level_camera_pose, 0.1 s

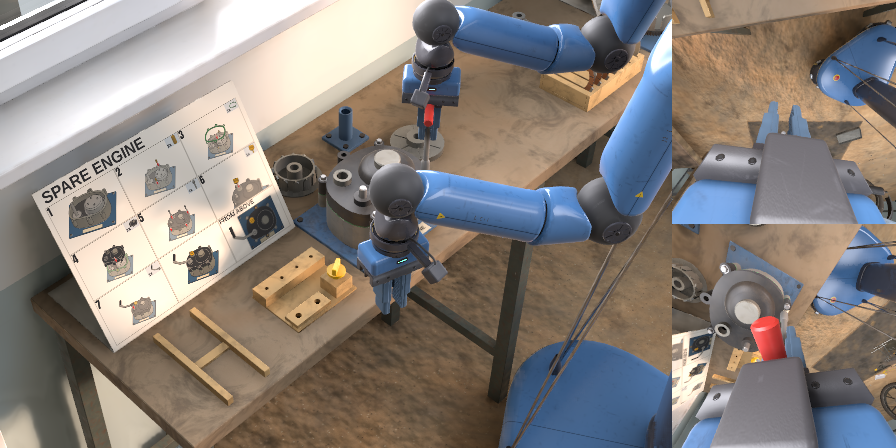R 157 1184 1459, 0 100 0, 99 0 -11, 10. L 80 1215 1090, 0 100 0, 88 0 47, 19. Base. Camera 1402, 0 70 72, 100 0 0
R539796615500600500599500489010 L520804523500600500588500547019 B500500500

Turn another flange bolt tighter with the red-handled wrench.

R533796608500600500597500523000 L520804522
